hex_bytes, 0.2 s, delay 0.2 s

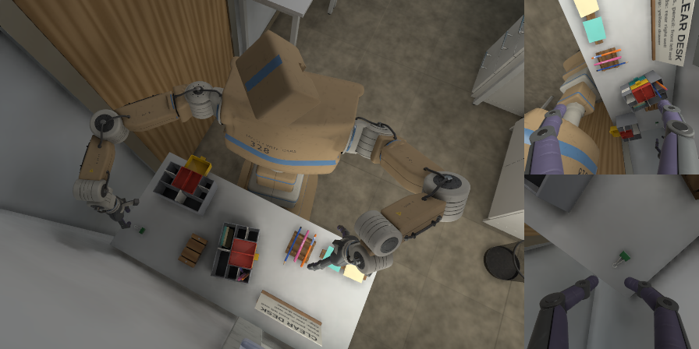R -527 1196 209, -2 100 -9, 23 -9 -97, 36, tips 0 -27 146, 0 26 147. L 190 932 72, -23 96 16, -65 -3 -76, 126, tips 0 75 146, 0 -74 147. Base. Camera 1316, 0 95 30, 100 0 0

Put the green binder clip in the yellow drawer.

87B8A89018717FFB4CB6A800800800800800800800800800800800800000800800800800800800800800800
